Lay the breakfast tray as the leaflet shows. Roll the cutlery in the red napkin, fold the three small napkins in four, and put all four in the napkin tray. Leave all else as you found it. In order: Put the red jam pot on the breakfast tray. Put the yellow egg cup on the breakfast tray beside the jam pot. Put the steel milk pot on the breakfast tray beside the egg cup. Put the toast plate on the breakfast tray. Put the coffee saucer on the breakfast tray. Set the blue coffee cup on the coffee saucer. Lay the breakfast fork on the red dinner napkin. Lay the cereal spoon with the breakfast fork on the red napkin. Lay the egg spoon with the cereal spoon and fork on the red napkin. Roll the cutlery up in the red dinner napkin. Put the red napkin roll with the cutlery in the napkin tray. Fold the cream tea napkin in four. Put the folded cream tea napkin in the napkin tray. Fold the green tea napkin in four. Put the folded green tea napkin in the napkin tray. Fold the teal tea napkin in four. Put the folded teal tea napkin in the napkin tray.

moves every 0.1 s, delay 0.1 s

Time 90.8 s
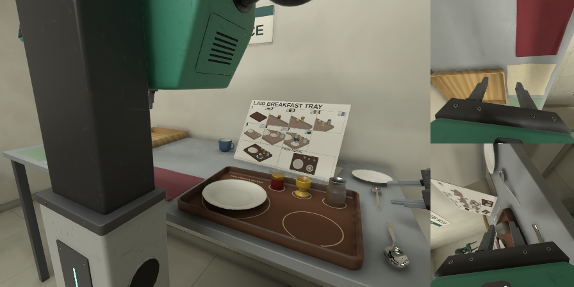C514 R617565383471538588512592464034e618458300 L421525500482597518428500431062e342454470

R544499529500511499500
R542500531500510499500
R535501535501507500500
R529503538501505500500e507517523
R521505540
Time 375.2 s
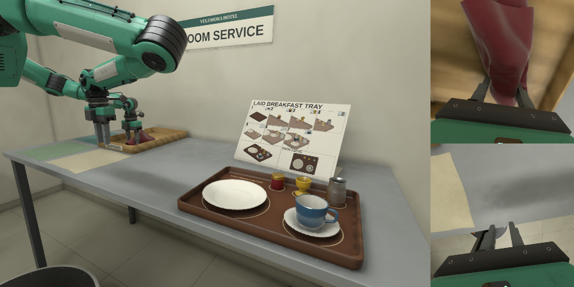C514 R399551448501600500586499448031e468477389 L389579552501600499586499449054e298499546

L501500498
L501500498501500500497
L501500498
L500500498500500500497
L500500498
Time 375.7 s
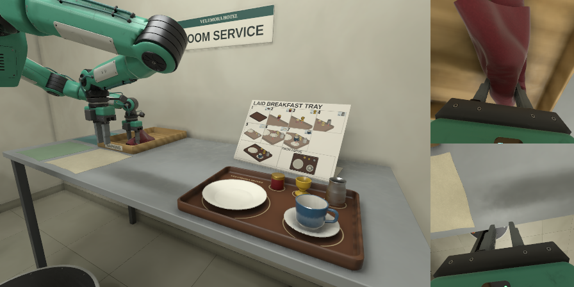C514 R399551448501600500586499448031e468477389 L390579551501600500586499449048e299499546

L500500499500500500497
L501500498
L500500499500500500497
hold
L499500499500500501497
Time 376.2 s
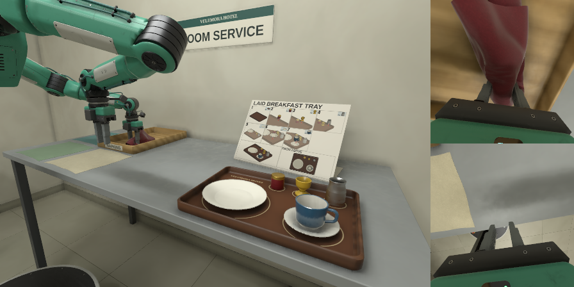C514 R399551448501600500586499448031e468477389 L391579551501600500586499449042e300499545

hold
L498500499500500500497
hold
L498500500500500500497
hold
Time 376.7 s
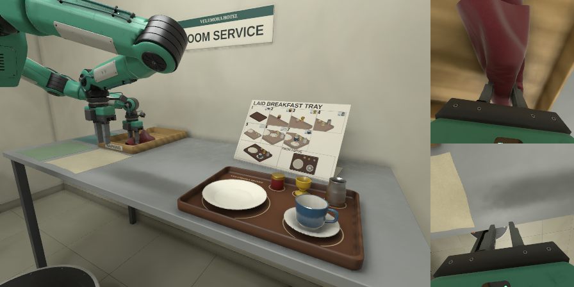C514 R399551448501600500586499448031e468477389 L390579551501600499586499449033e300499545

L499500500501500500497
hold
L498501499500500500497
hold
L498501499500500501497
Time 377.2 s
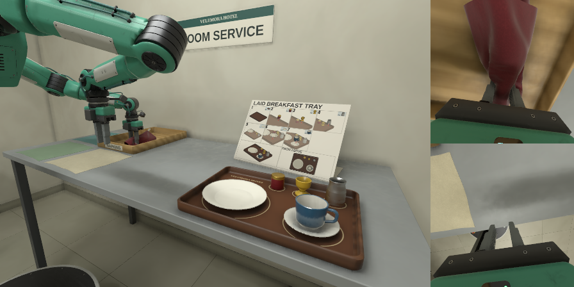C514 R399551448501600500586499448031e468477389 L391579551501600500586499449028e300499545

hold
L499501499500500500497
hold
L498501499500500500497
hold
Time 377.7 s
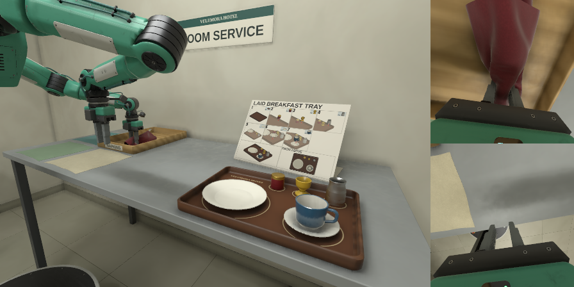C514 R399551448501600500586499448031e468477389 L390579551501600500586499449024e300499545

L499501499500500500497
hold
L499501499500501501497
hold
L498502499500500500497
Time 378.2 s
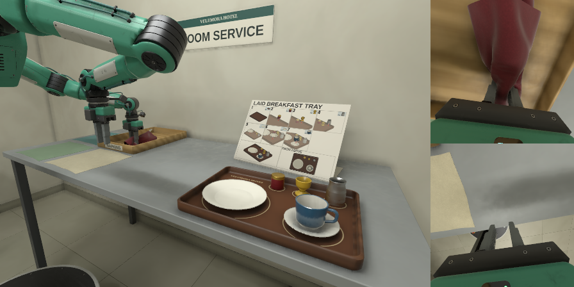C514 R399551448501600500586499448031e468477389 L391579551500600500586500448023e301499545

hold
hold
hold
hold
L500499499499499501500
L500497498497499502500
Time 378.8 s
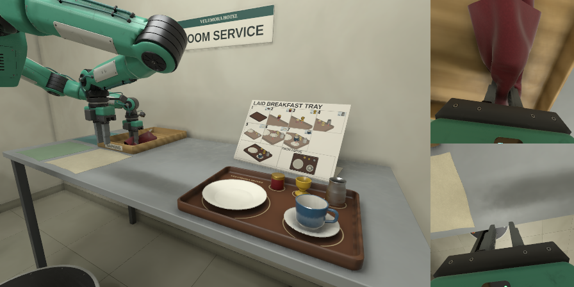C514 R399551448501600500586499448031e468477389 L391579551500600499586499449022e300499545

L501495498496499503497
L502494499496499502497
L502493499496498502497
L500494499496498502497
L501494498496498502497
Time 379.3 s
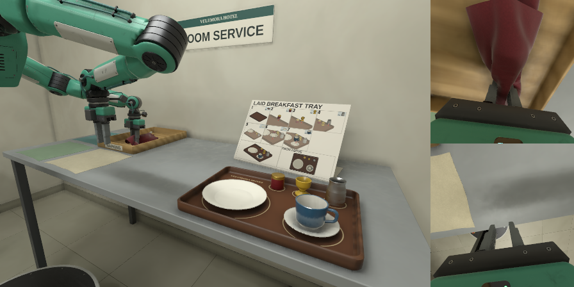C514 R399551448501600500586499448031e468477389 L392577551496600492588500452019e304498544

L502494498497498502497
L503495498498498501500
L502496499499497501497
L502498499500496500500
L503498498500495500497
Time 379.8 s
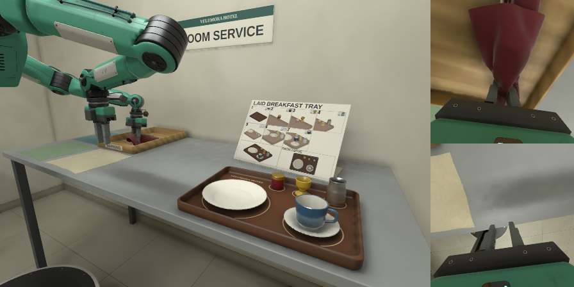C514 R399551448501600500586499448031e468477389 L394575550494599488590500456018e307498543

L504499497501495500500
L504500497501495500497
L504500498501496499500
L503500498501496499500
L503501498502496499500
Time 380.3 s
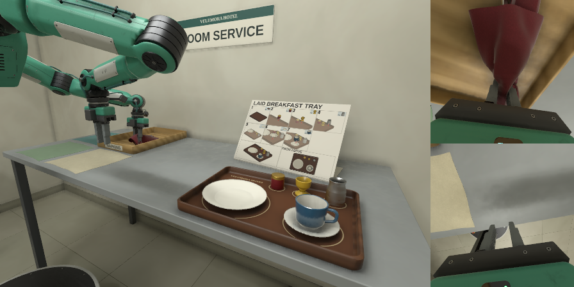C514 R399551448501600500586499448031e468477389 L396575549496599489593500464017e308498542

L503502498503496499500
L504503498503496499500
L503503498503496499500
L503504498503496499500
L503504498503497499500
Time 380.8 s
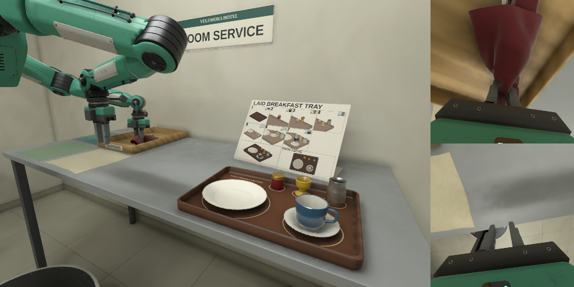C514 R399551448501600500586499448031e468477389 L398577548498600494596500471017e309499541

L503504498503497499500
L502504498503497499500
hold
hold
hold
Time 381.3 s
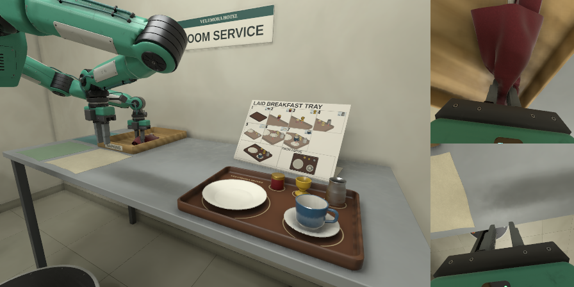C514 R399551448501600500586499448031e468477389 L400578548500600497597499474018e310499541

hold
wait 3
L499502500501502500500
L499502500501504500500
L499502499500505500500
L499502499500505500500
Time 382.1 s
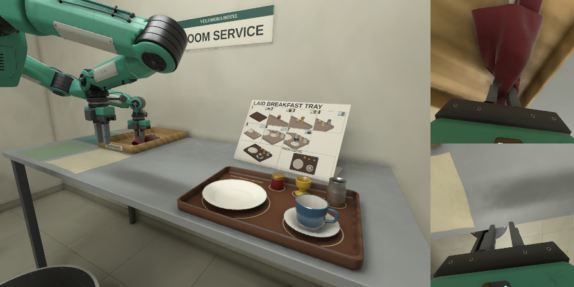C514 R399551448501600500586499448031e468477389 L400578548500600498596500471018e310499541

L499502499500505500500
L499502499500505500500
L499502499500505500500
L499502498500505500500
L499502498500505500500
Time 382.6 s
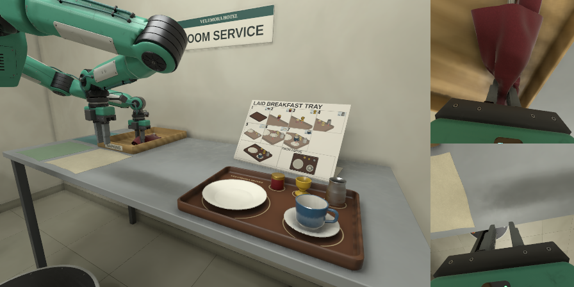C514 R399551448501600500586499448031e468477389 L400578548500600498593499463018e310499541

L499502498500505500500
L498502498500505501500
L498502498500505501500
L499502499500505500500
L499502499499505500500
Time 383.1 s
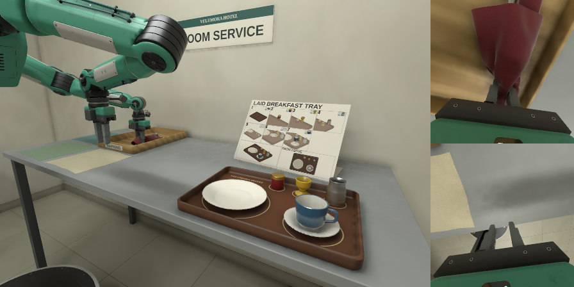C514 R399551448501600500586499448031e468477389 L400578548499600498590500456018e311498541

L498502499499505500500
L498502498500505500500
L498502499500505500500
L498502499500505500500
L498502498500505501500
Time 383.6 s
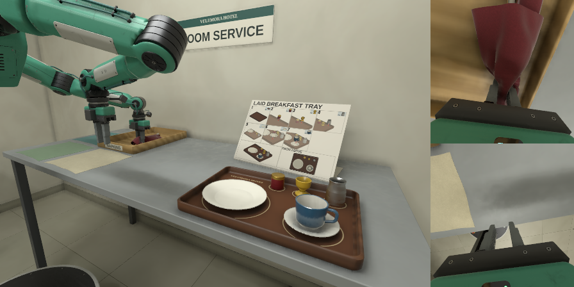C514 R399551448501600500586499448031e468477389 L400578548500600498586499448018e311498541

L498502498500504501500
hold
L498502499500501500500
hold
hold
hold
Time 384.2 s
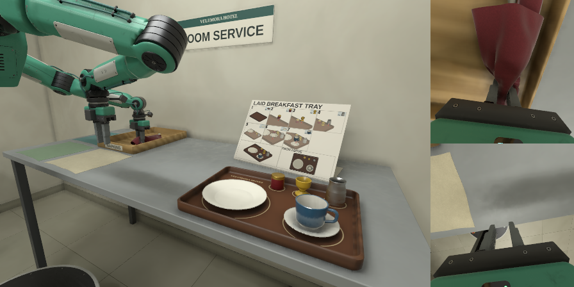C514 R399551448501600500586499448031e468477389 L401578547499600498583499445018e311498541

hold
hold
hold
hold
hold
hold
hold
hold
hold
hold
hold
hold
hold
hold
hold
hold
hold
hold
hold
hold
hold
hold
hold
hold
hold
hold
hold
hold
hold
L498502500
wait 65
L498502500500499501500
L497502500500497501500
L497501500500495500500
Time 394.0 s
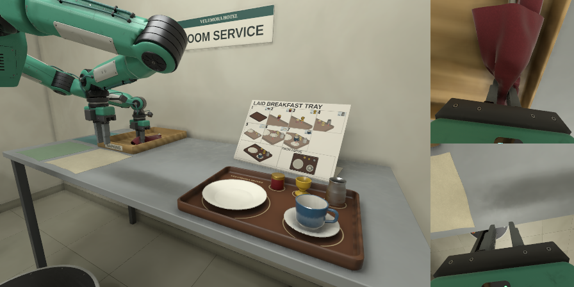C514 R399551448501600500586499448031e468477389 L401578547499600497584500446018e311498540

L497501500499495500500
L497501501499495501500
L497501501500495501500
L497501501500495501500
L497501501500495501500
